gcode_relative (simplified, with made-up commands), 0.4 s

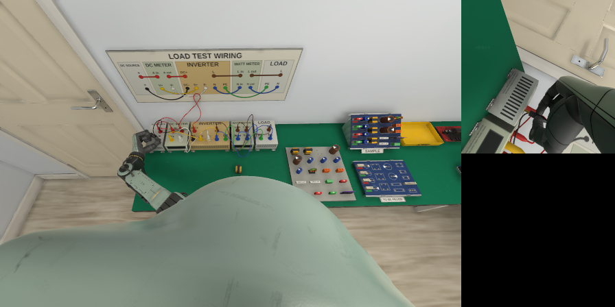R 513 531 89, 89 -40 -24, 40 91 -3, 0, tips 23 44 128, 25 67 131, 8 55 75, -14 52 67. Base. Head 15 61. Camera 92 17 884, 46 12 -88, 26 -97 0

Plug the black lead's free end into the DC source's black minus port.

G91 G1 X-1.1 Y-1.5 Z-3.0
M100 (thumb) 1.0 7.0 -5.0
M100 (index) 2.3 -6.1 -5.0
M100 (middle) 0.0 -0.2 1.3
M100 (ring) 0.0 0.0 1.1
